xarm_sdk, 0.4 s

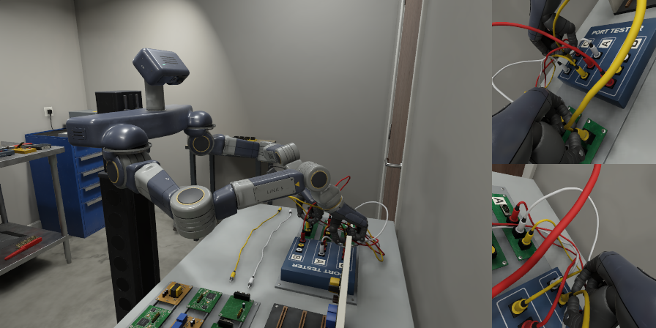R 673 -79 70, 1 1 -100, 87 50 1, 0, tips 17 35 105, 19 53 106, 7 44 72, -10 40 64, -21 40 57. L 549 50 56, 1 -1 -100, -87 50 -1, 0, tips 17 -35 105, 19 -55 106, 6 -44 72, -10 -40 64, -21 -39 58. Base. Camera 684 -917 508, -33 91 -26, 94 34 0
right.set_servo_cartesian([673.3, -78.9, 69.8, 179.4, -0.1, 120.1])
right.set_gripper_position(0)
right.move_thumb(17.2, 35.4, 105.3)
right.move_index(19.1, 53.5, 106.5)
right.move_middle(6.6, 43.7, 71.8)
right.move_ring(-9.6, 40.2, 63.5)
right.move_little(-20.9, 39.8, 57.3)
left.set_servo_cartesian([548.6, 50.4, 55.6, -179.2, 0.1, -120.1])
left.set_gripper_position(0)
left.move_thumb(17.3, -35.1, 105.3)
left.move_index(19.0, -54.5, 106.3)
left.move_middle(6.3, -43.7, 72.3)
left.move_ring(-10.0, -40.4, 64.4)
left.move_little(-21.4, -39.2, 57.8)
base.move(0.0, 0.0, 0.0)

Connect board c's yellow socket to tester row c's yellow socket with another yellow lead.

right.set_servo_cartesian([672.6, -80.2, 41.8, 180.2, -0.1, 120.0])
right.move_thumb(18.2, 40.0, 104.1)
right.move_index(19.7, 48.7, 105.4)
right.move_middle(6.6, 43.9, 67.4)
right.move_ring(-9.5, 40.1, 59.5)
right.move_little(-20.9, 39.6, 54.5)
left.set_servo_cartesian([548.6, 51.8, 28.7, -180.0, 0.2, -120.1])
left.set_gripper_position(1)
left.move_thumb(18.4, -40.5, 103.8)
left.move_index(19.3, -50.5, 105.6)
left.move_middle(6.3, -43.7, 68.5)
left.move_ring(-10.0, -40.3, 60.2)
left.move_little(-20.5, -39.2, 55.1)
base.move(-0.1, 0.0, 0.0)
